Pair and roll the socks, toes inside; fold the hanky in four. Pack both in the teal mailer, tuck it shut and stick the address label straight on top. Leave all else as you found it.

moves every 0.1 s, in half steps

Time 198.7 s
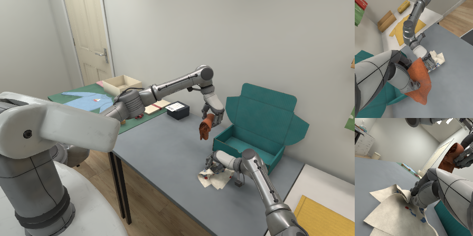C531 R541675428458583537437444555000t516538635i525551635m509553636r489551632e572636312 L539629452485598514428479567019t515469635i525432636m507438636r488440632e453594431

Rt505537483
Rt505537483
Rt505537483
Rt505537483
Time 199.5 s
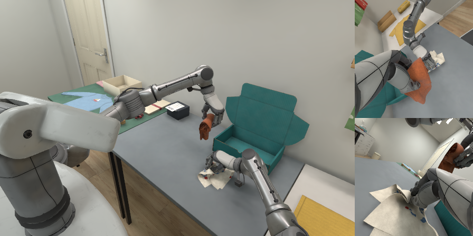C531 R541675428458583537437444555000t516538635i525551635m509553636r489551632e572636312 L539629452485598514428479567019t515469635i525432636m507438636r488440632e453594431

Rt505537483
Rt505537483
Rt505537483
R501496496t505537483
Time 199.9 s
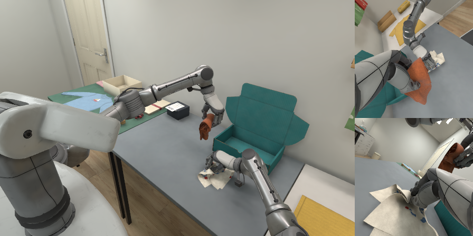C531 R541675428458583537437444555000t516538635i525551635m509553636r489551632e572636312 L539629452485598514428479567019t515469635i525432636m507438636r488440632e453594431

R511474488494500492500t505537483
R521448478485500484500t505537483
R527432471482500479500t505537483e545418494
R528430469480500479500t505537483
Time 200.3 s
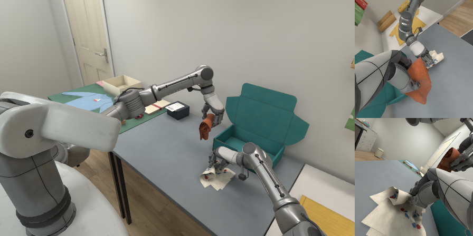C531 R545668424466589530433455559000t516537635i525551635m509553636r489551632e579626310 L539629452485598514428480567019t515469635i525432636m507438636r488440632e453594431

R529430472480500479500t505537483
R529426474482500479500t505537483
R529424472484498480500t505537483
R532418468484498482500t505537483 L501498496
